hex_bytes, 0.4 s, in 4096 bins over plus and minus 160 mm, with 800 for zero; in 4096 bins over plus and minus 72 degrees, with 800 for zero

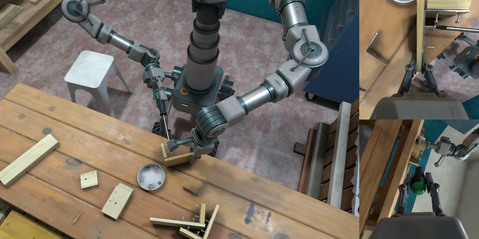R -54 780 548, 25 2 -97, 40 -91 9, 30. L 59 796 333, -17 98 -4, -24 0 97, 8. Base. Camera 1574, 2 86 51, 100 -2 0

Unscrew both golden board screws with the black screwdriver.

7F681B79D7F7803B66FFF800800800800800800FFF800800800
